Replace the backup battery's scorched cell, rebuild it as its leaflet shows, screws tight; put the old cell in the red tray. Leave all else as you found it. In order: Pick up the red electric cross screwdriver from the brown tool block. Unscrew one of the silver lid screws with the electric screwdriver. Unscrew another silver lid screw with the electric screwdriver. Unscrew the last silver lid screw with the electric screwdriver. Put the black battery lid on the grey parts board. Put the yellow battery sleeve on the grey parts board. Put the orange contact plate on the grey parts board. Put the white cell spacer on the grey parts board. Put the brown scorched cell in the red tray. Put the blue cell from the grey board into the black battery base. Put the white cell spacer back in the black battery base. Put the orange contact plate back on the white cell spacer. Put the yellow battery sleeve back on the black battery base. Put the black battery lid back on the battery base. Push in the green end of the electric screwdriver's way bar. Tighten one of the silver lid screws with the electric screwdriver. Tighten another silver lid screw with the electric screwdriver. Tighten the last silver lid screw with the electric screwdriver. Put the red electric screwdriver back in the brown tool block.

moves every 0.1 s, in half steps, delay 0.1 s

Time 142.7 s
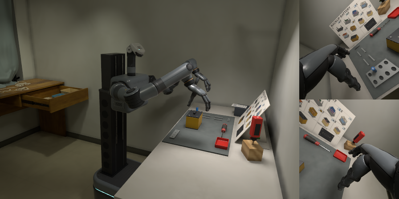C516 R571596562501600499587499451096t517487622i529606624m506607625r482607621e478578528 L602597684501600499413501549096t517513622i529394623m506393625r482393621e540614744

hold
R500496500 L500496500
R500490500e500490500 L500490500e500490500
R500480500e500480500 L500480500e498480499
R500470500e500470500 L498472499e498470499
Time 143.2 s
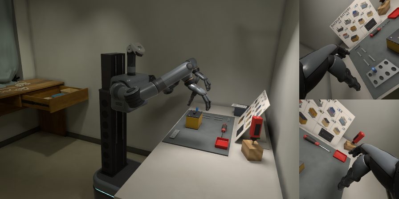C516 R571594562501600499587499451096t517487622i529606624m506607625r482607621e479577528 L602596684501600499413501549096t517513622i529394623m506393625r482393621e540613744

R497462501e500462500 L498464499e499462502
R499454502e500458500 L500454500e502456501
R500448500e502452501 L500446500e505452498
R500448500e502452501 L500446500e504452500
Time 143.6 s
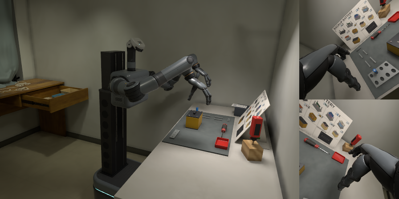C516 R571585562501600499587499451096t517487622i529606624m506607625r482607621e479569529 L602587684501600499413501549096t517513622i529394623m506393625r482393621e540605744

R498454499e500456500 L499454502e502456501
R500462500e500462500 L499462502e500462500
R500466500e500464500 L500466500e498464499
R500462500e500462500 L501462498e498462499
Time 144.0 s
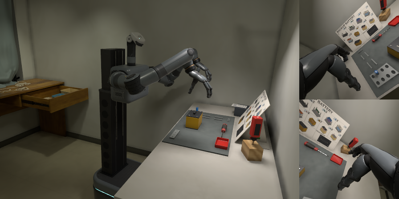C516 R571576562501600499587499451096t517487622i529606624m506607625r482607621e479559529 L602578684501600499413501549096t517513622i529394623m506393625r482393621e541595744

R500454500e500456500 L500454500e500456500
R500454500e500454500 L498452499e500454500
R498456499e500454500 L498456499e500456500
R498456499e498456499 L500458500e500458500
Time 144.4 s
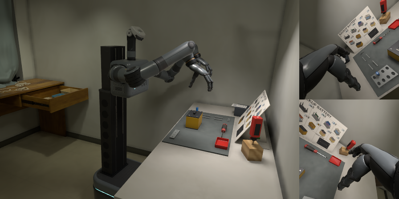C516 R571565562501600499587499451096t517487622i529606624m506607625r482607621e479549529 L602567684501600499413501549096t517513622i529394623m506393625r482393621e541586744

R500460500e500460500 L500460500e499460502
R500464500e500464500 L500462500e499462502
R500466500e500464500 L500464500e498464499
R500460500e500458500 L500460500e498460499
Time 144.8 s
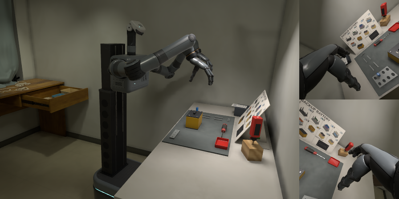C516 R571556562501600499587499451096t517487622i529606624m506607625r482607621e479541529 L602558684501600499413501549096t517513622i529394623m506393625r482393621e541577744

R500456500e500456500 L500458500e500458500
R500454500e500458500 L500456500e500458500
R500456500e500458500 L500456500e500458500
R500456500e500456500 L500456500e500456500
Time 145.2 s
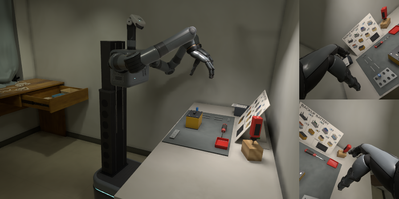C516 R571547562501600499587499451096t517487622i529606624m506607625r482607621e479531529 L602549684501600499413501549096t517513622i529394623m506393625r482393621e541568744

R500458500e500458500 L498458499e499458502
R500462500e498462499 L498462499e497462501
R498472499e496464499 L499470502e494468500
R500482500e496474499 L500480500e494478500
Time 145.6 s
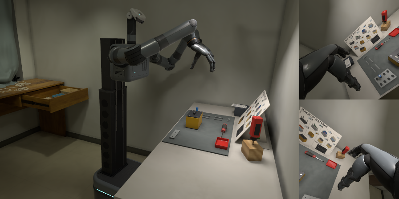C516 R571538562501600499587499451096t517487622i529606624m506607625r482607621e479522529 L602540684501600499413501549096t517513622i529394623m506393625r482393621e541558744

R500492500 L500492500e497490501
R500496500
hold
hold
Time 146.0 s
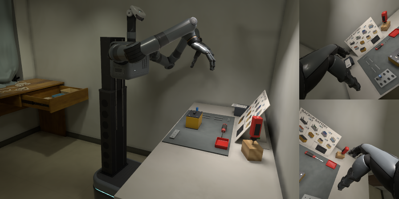C516 R571537562501600499587499451096t517487622i529606624m506607625r482607621e478519528 L602539684501600500413501549096t517513622i529394623m506393625r482393621e540555744

hold
hold
B500500498
B501500492
B502500483
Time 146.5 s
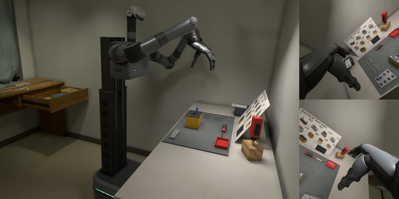C516 R571537562501600499587499451096t517487622i529606623m506607625r482607621e478519528 L602538684501600499413501549096t517513622i529394623m506393625r482393621e540555744

B503500474
L500498496 B504500467
R497500497 L500498496 B505500460
B506500453
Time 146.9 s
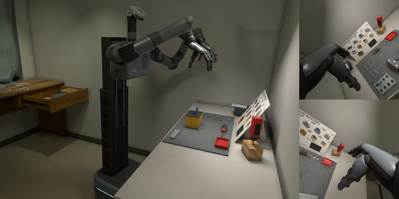C516 R565537552500600499583499444096t517487622i529606624m506607625r482607621e471519526 L605538671501600499417501556096t517513622i529394623m506393625r482393621e547555737

L499500497 B506500448
R499500497 B507500442
B508500437
B509499432
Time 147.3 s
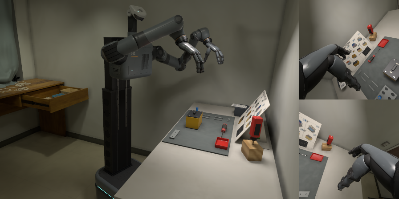C516 R549537533500600499572499431096t517487622i529606624m506607625r482607621e453519524 L609538643500600499428501569096t517513622i529394623m506393625r482393621e562555720

B509499428
B509499424
L498498499 B509499421
L498498499 B510499419
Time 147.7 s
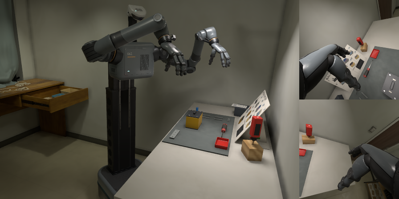C516 R523537512500600499555499417096t517487622i529606623m506607625r482607621e428519525 L606539607500600499445501584096t517513622i529394623m506393625r482393621e577555693

B510499418
R498500499 B510499417
B510499417
B511499418
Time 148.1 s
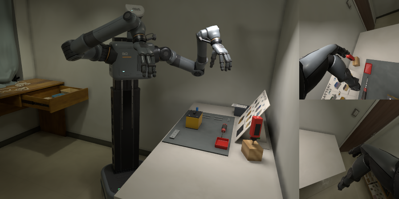C516 R489537497500600499533499406096t517487622i529606624m506607625r482607621e401519532 L594538567500600499468501595096t517513622i529394623m506393625r482393621e587555659

B510499420
B509499423
B509499425
B509499429
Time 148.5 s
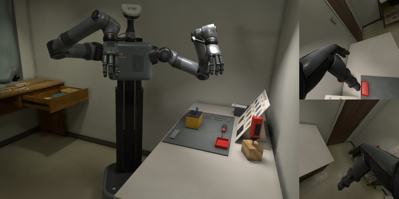C516 R458537491500600499512499401096t517487622i529606624m506607625r482607621e377519546 L575538537500600499489501599096t517513622i529394623m506393625r482393621e588555623

B508499434
B508499439
B507499444
R502498501 B506499450
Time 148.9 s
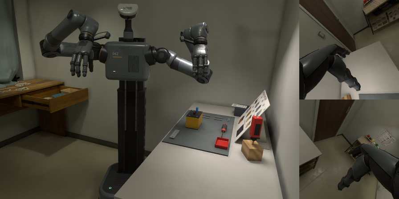C516 R428537491500600499491499400096t517487622i529606623m506607625r482607621e360519562 L552538512500600499509501600096t517513622i529394623m506393625r482393621e582555594

L501500503 B505499457
B504499464
B504500470
L504500501 B503500478
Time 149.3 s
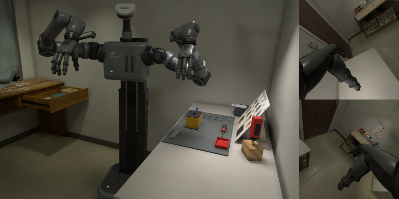C516 R406537495500600499476499403096t517487622i529606624m506607625r482607621e350519575 L532538498500600499524501597096t517513622i529394623m506393625r482393621e575555576

R503500499 B502500486
R504500500 L504500501 B500500493
B494500497
B482500497
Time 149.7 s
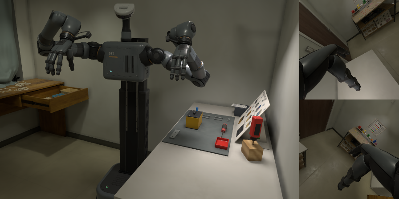C516 R402537497500600499473499404096t517487622i529606623m506607625r482607621e348519579 L528539495500600499528501596096t517513622i529394623m506393625r482393621e572555570

B467500494
B454500491
B447500489
B446501489
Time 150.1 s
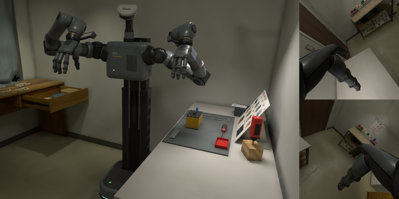C516 R405537512500600500472500404096t517487622i529606623m506607625r482607621e351519593 L531539509500600500529500596096t517513622i529394623m506393625r482393621e575555581

B451501489
B462500493
L497504490 B476500497
hold
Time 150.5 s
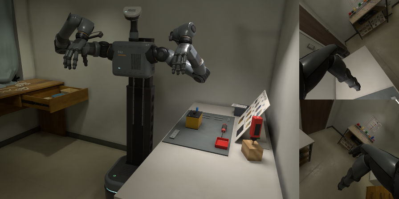C516 R407536533500600499469499405096t517487622i529606623m506607625r482607621e356519616 L533538527500600499531501595096t517513622i529394623m506393625r482393621e579555599

hold
hold
hold
hold
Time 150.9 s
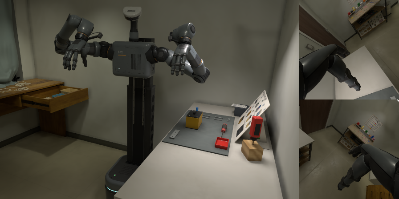C516 R406537534500600499469499405096t517487622i529606623m506607625r482607621e356519619 L532539527500600499532501595096t517513622i529394623m506393625r482393621e580555600

hold
hold
hold
hold
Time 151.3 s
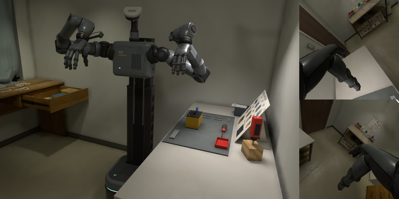C516 R407536534499600499469499405096t517487622i529606623m506607625r482607621e356519619 L533538528500600499531501595096t517513622i529394623m506393625r482393621e580555600

hold
L532510500500484500500t500497501i500503501m500504500r500504500e516492525
L562520494500470500500t500496501i500504501m500505500r500505500e524494544
L573524494500466500500t500496501i500504501m500505500r500505500e516506541
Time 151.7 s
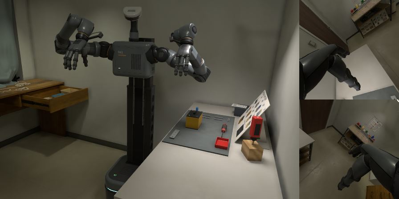C516 R407537534500600499469499405096t517487622i529606623m506607625r482607621e356519618 L537540527500600500523501597096t517511622i529396624m506395625r482395621e581555602

L572524491500464500500t500496501i499506500m500505500r500505500
L570524491500464500500t500496501i500501500m500501500r500505500
L570524491501464498500t500490502i500504501m500502500
L571524493499464497500t500497500i500501500m500502500
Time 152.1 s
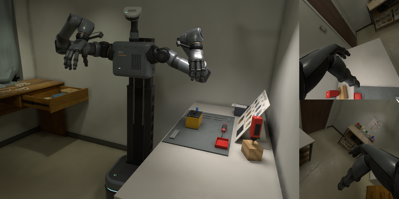C516 R407537534500600499469499405096t517487622i529606623m506607625r482607621e356519618 L553545525499600500496500600090t517506624i528400625m506400625r483402621e584557610

L571524493499464497500t500495501i500504501
L572526491501464498500t500490501i500507500m500504500
L570526491500466500500t500502499i500500499m500501500
L570526491500464500500t500499500i500499500m500501500
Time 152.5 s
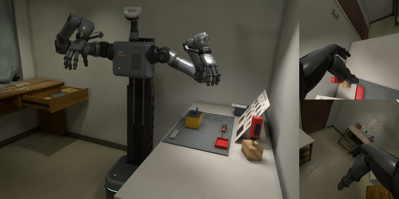C516 R407537534500600499469499405096t517487622i529606623m506607625r482607621e356519618 L567550524500600499473500596079t517499625i528405626m506402625r483403621e584559614

L571524493501464498500t500508498i500496499m500499500
L571524493501464498500i500498500
L569524493501464498500t500504499
L572524491501464498500e504492506
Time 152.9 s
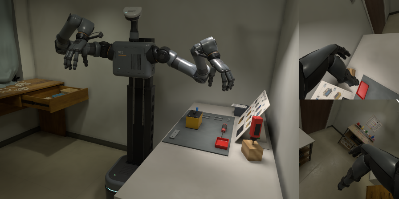C516 R407537534500600499469499405096t517487622i529606623m506607625r482607621e356519618 L585556522499600500445500583084t517503623i528403625m506403625r483403621e584560616

L572524491499466497500
L569524493499466497500
L569524493500464500500
L570524491500464500500
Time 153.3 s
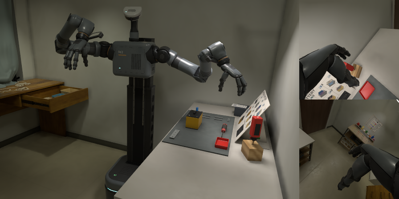C516 R407537534500600499469499405096t517487622i529606623m506607625r482607621e356519619 L601562520500600500424500565085t517504623i528403625m506402625r483403621e585558616

L570524491499464497500
L571524493499466497500
L571524493499466497500e501484481
L572524491498464499500e501480477
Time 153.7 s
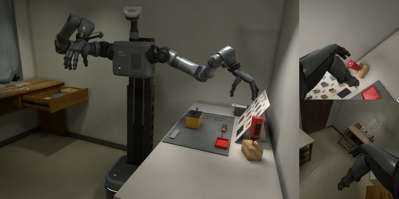C516 R407537534500600499469499405096t517487622i529606623m506607625r482607621e356519619 L617568518500600500410500543085t517504623i528403625m506402625r483403621e584557613

L572522491500464500500
L568524490501466498500
L564528490499466497500
L549548495499474497500
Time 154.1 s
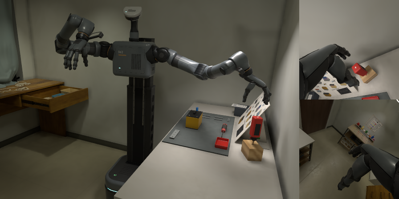C516 R407537534500600499469499405096t517487622i529606623m506607625r482607621e356519619 L632573516500600501401499517085t517504623i528403625m506402625r483403621e584552606

L531564497498486499500
L513548499498494499500
L502518501
L498502499
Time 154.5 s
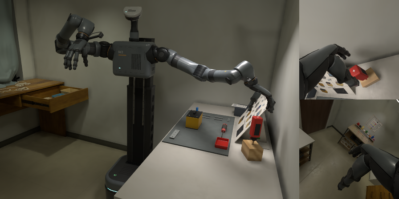C516 R407537534500600499469499405096t517487622i529606623m506607625r482607621e356519619 L638583516500600500400500506085t517504623i528403625m506402625r483403621e581553601

hold
hold
hold
hold
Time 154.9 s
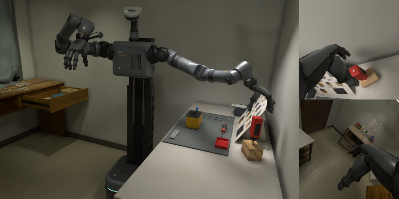C516 R407537534500600499469499405096t517487622i529606623m506607625r482607621e356519618 L638583516500600500400500507085t517504623i528403625m506402625r483403621e581554601

L500522506t500495500i500505500m500505500r500505500
L496546511
L496558509
L499560504t500494501i500502500
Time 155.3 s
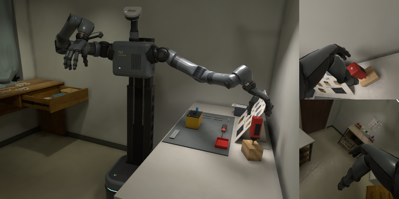C516 R407537534500600499469499405096t517487622i529606623m506607625r482607621e356519618 L638589517500600500400500506078t517500623i528407625m506406624r483406621e581556603

L499566504t500499500i500501500
L499564502t500501500
L500562500
L500554500
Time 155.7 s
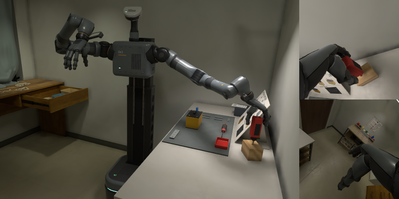C516 R407537534500600499469499405096t517487622i529606623m506607625r482607621e356519618 L637604517500600500400500506074t517498624i528408625m506407625r483407621e579561604

L499540502
L499526502
L500512500
hold
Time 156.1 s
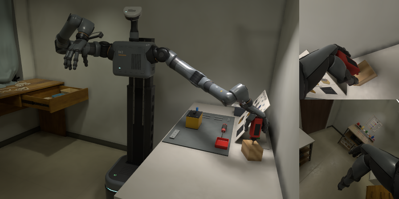C516 R407537534500600499469499405096t517487622i529606623m506607625r482607621e356519618 L637612517500600500400500506075t517499624i528408625m506407625r483407621e577564604

hold
Lt500497500i500502500m500503500r500503500
Lt500495500i500504500m500505500r500505500
Lt500495500i500504500m500505500r500505500
Lt500495500i500504500m500505500r500505500
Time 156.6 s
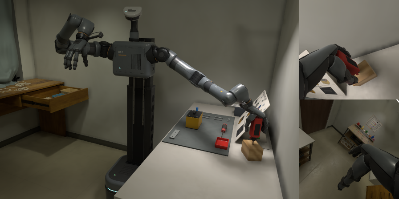C516 R407537534500600499469499405096t517487622i529606623m506607625r482607621e356519619 L637612517500600500400500506069t517496624i527411625m506411625r484411621e577564604

Lt500495500i500504500m500505500r500505500
Li500505500m500505500r500505500
Lt500496500i500505500m500505500r500505500
Lt500496500i500505500m500505500r500505500
